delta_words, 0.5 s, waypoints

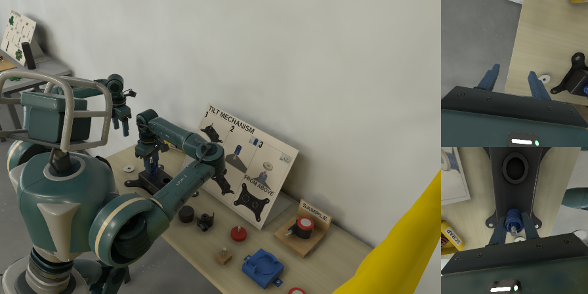R -219 848 1036, 0 100 0, -50 0 -87, 32. L -375 819 1237, -1 100 -1, 71 0 -71, 61. Base. Camera 926, 3 58 81, 100 -5 0

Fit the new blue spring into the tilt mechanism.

R down 4 near 2 tipaway 0 open 21 L right 0 B500500500
